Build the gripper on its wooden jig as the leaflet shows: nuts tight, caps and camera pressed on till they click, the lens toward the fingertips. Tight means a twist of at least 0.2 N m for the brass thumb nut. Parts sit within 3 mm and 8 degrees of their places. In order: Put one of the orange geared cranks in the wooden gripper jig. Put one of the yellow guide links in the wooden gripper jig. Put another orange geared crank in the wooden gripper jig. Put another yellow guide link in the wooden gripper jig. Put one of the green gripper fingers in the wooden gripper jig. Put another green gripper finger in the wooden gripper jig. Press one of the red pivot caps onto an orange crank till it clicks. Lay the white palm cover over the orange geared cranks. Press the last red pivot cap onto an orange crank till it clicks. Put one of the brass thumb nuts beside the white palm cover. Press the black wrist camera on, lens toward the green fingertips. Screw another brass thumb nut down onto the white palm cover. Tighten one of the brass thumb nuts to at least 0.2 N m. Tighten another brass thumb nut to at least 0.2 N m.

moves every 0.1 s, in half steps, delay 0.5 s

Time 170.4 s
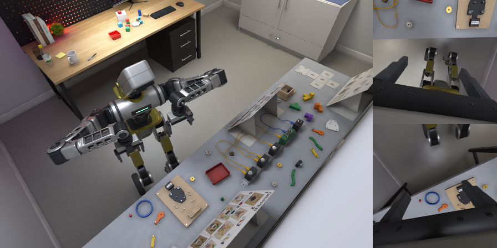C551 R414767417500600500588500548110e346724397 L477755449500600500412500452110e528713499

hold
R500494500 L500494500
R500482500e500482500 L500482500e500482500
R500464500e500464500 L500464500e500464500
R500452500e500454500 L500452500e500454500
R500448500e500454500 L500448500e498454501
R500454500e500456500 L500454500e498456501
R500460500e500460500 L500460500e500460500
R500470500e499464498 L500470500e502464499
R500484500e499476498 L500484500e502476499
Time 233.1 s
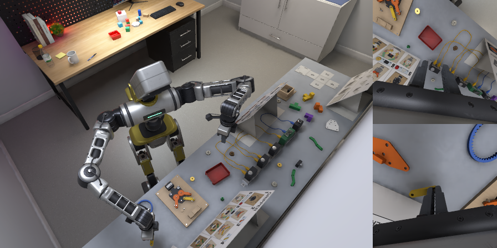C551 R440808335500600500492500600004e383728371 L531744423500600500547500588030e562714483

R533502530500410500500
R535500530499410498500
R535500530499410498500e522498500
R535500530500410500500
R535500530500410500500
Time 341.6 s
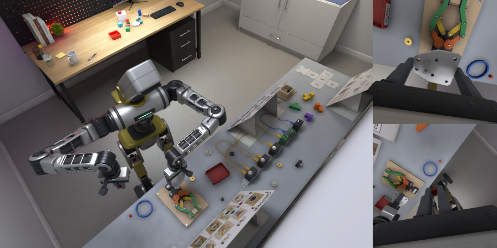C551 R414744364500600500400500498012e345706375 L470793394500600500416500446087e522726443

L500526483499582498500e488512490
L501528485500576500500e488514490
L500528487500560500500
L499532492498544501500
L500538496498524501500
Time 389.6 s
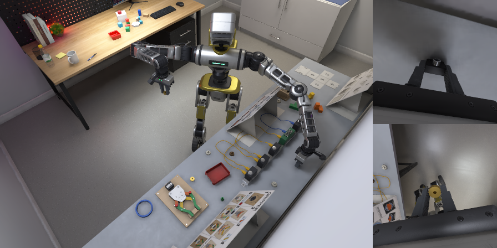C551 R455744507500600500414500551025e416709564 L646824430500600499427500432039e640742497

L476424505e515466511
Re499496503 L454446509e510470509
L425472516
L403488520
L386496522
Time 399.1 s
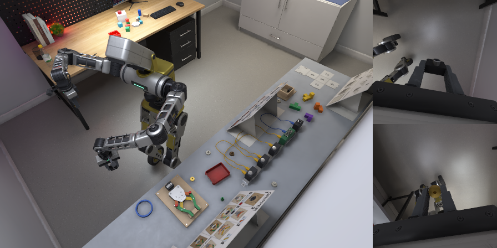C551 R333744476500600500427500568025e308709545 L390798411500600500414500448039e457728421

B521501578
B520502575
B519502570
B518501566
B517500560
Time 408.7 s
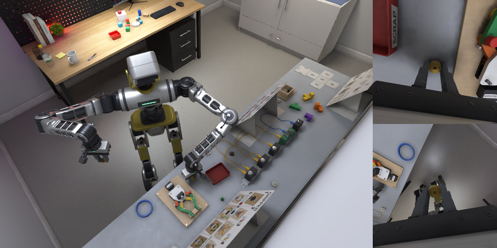C551 R388744398500600500400500504025e326709430 L489824411500600500415500447025e541739452

L424478441500432500500
L412490431500418500500
L409494428498414501500e406506439
L421502438498426501500e417504455
L441510452498444501500
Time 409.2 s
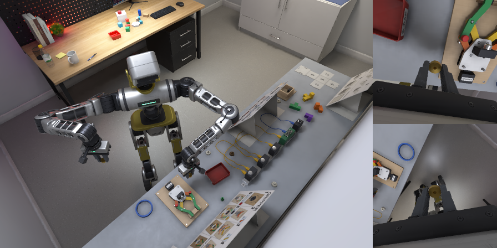C551 R388744398500600500400500504025e326710430 L481807404500600500434500425025e537731448

L465526470498466501500
L484538487498484501500
L496536495
L500524500
L502512499
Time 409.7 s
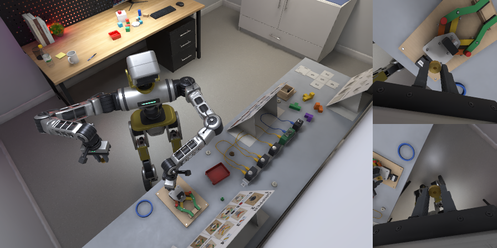C551 R388744398500600500400500504025e326709430 L461806389500600500489500401025e515734434

hold
hold
hold
L500502500
L498504501
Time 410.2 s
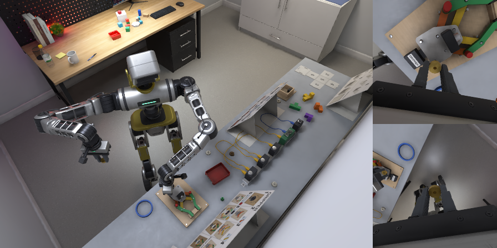C551 R388744398500600500400500504025e326709430 L459814387499600499497499400025e511738433

L498506501
L500510500
L500512500
L500512500
L500514500
L500500500
hold
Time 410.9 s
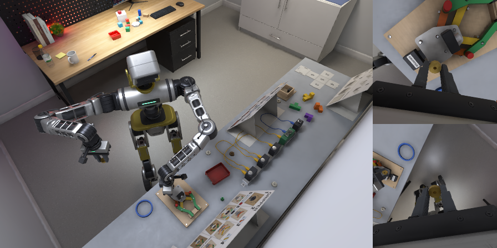C551 R388744398500600500400500504025e326709430 L459815387499600499496499400025e511739433

hold
hold
hold
hold
hold
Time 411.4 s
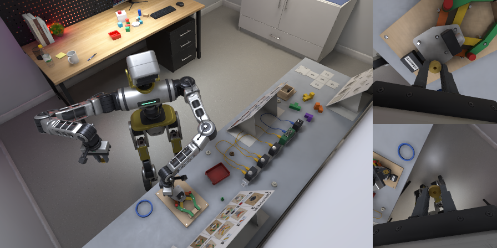C551 R388745397500600500400500505025e326709430 L459817387499600499496499400025e511740433

L500498500502500499500
hold
L497502499
L499508498
L500512500
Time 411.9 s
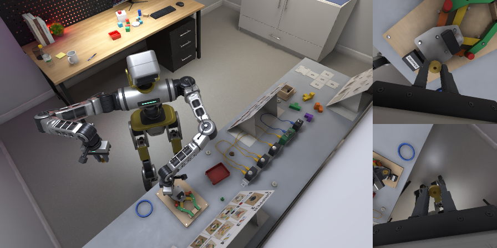C551 R388744398500600500400500504025e326709430 L459815387499600499496499400025e511739433

L500512500
L500510500
L501508502
hold
L500500500
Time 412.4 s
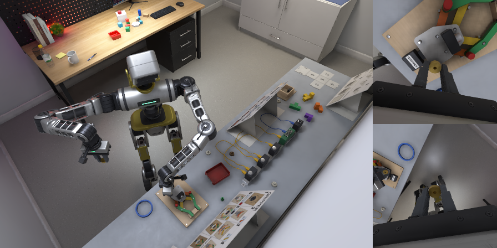C551 R388744398500600500400500504025e326709430 L459817387500600500496500400025e510740433

hold
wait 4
L501502502500544500500
L501504502500590500500
L501504502500608500500e500500500
L501504502500608500500
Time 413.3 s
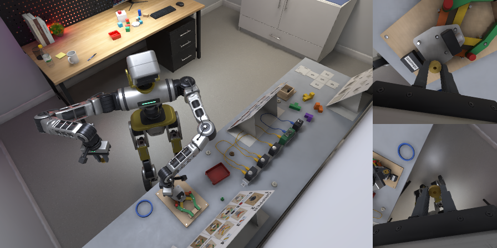C551 R388744398500600500400500504025e326709430 L459817387500600500496500400025e510741433

L500504500500608500500
L500504500500608500500e497498499
L500504500500608500500
L500504500500610500500
L500504500500610500500
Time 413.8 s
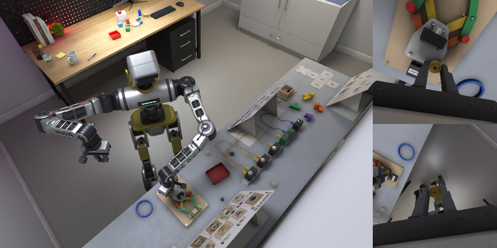C551 R388744398500600500400500504025e326709430 L459817387500600500431500428025e510741433

L500504500500608500500e497498499
L500504500500608500500
L500504500500610500500
L500504500501610502500e500500500
L500504500501608502500
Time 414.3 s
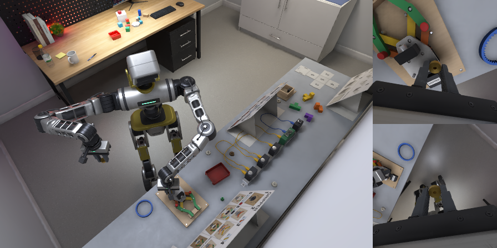C551 R388744398500600500400500504025e326709430 L459817387500600500405500530025e510741433

L500504500500608500500
L498504501500608500500e497500499
L498504501501608502500
L498504501501610502500
L498504501501610502500e500498500
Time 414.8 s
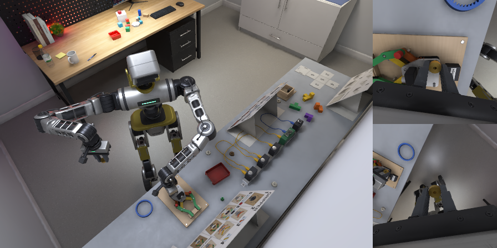C551 R388744398500600500400500504025e326709430 L459817387500600500474500597025e510740433

L498504501500608500500
L498504501500608500500
L499504503501610502500
L499504503501610502500e500498500
L499504503500608500500
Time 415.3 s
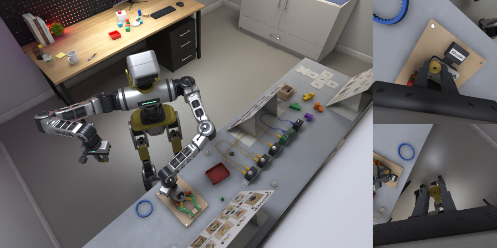C551 R388744398500600500400500504025e326709430 L459817387500600500561500579025e510740433

L499504503501608502500
L499504503501602502500
L499504503500564500500
L501504502501524502500e503496501
hold
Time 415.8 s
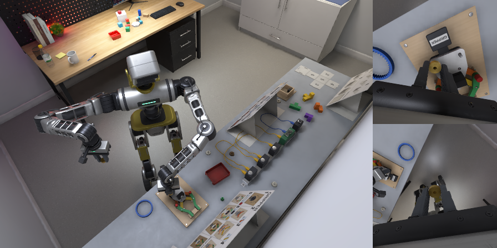C551 R388744398500600500400500504025e326709430 L459817387500600500600500491025e510740433

hold
L500500500500500500500
hold
hold
hold
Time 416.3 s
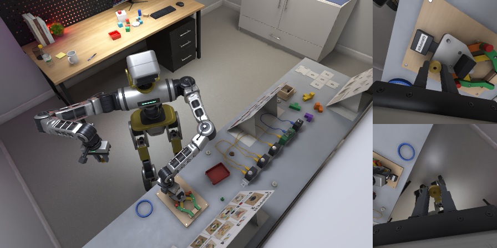C551 R388744398500600500400500504025e326709430 L459817387500600500583500445025e510740433

L500500500500500500510
L500500500500500500508
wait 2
L500500500500496500500
L500500500500460500500
L501500502502416499500
L501500502502394499500e497500499
